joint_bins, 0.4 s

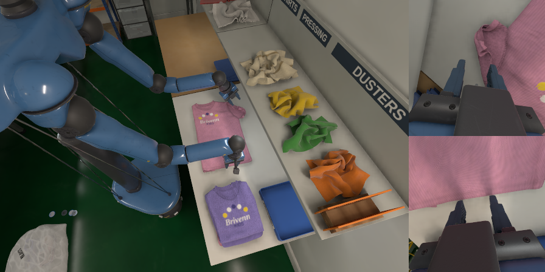R joints 3 23 74 0 -97 -93, 573 -242 39, 0 1 -100, 100 0 0, 46. L joints -9 27 72 -4 -71 -62, 696 133 91, 47 0 -88, -84 -32 -45, 43. Torso joints 717. Base. Camera 380 -609 1002, 8 51 -86, 98 -21 -3

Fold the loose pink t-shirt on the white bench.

128 128 128 128 128 128 124 129 128 128 128 128 117 123 128 128 128 128
